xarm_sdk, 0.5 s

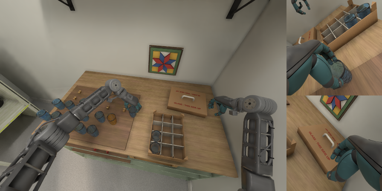R 665 -299 1035, 0 0 -100, 92 40 0, 34, tips 15 22 124, 23 71 125, 6 71 125, -10 41 67. L 607 186 948, 0 0 -100, -5 100 0, 50, tips 15 -13 125, 24 -78 126, 7 -78 126, -10 -40 66. Base. Camera 235 19 1574, 63 16 -76, 24 -97 0
right.set_servo_cartesian([665.1, -299.4, 1034.7, -180.0, 0.2, 113.7])
right.set_gripper_position(301)
right.move_thumb(14.5, 22.0, 124.0)
right.move_index(23.3, 70.9, 125.4)
right.move_middle(6.5, 71.0, 124.9)
right.move_ring(-10.1, 40.5, 66.5)
left.set_servo_cartesian([607.5, 185.8, 948.4, 179.8, 0.0, -177.4])
left.set_gripper_position(440)
left.move_thumb(15.4, -13.0, 124.6)
left.move_index(23.6, -77.7, 125.6)
left.move_middle(6.6, -77.8, 125.6)
left.move_ring(-10.0, -40.3, 65.8)
base.move(0.0, 0.0, 0.0)

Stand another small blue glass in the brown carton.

right.set_servo_cartesian([665.1, -299.5, 1034.9, -180.0, 0.2, 113.7])
right.set_gripper_position(302)
right.move_thumb(14.6, 21.8, 124.0)
right.move_index(23.3, 71.1, 125.4)
right.move_middle(6.4, 71.1, 124.9)
right.move_ring(-10.1, 40.5, 66.6)
left.set_servo_cartesian([607.4, 186.0, 947.8, 179.8, 0.0, -177.3])
left.set_gripper_position(289)
left.move_thumb(16.2, -28.9, 122.5)
left.move_index(22.8, -70.5, 124.5)
left.move_middle(6.6, -70.9, 123.5)
left.move_ring(-10.0, -40.3, 62.8)
base.move(-0.1, 0.0, 0.0)
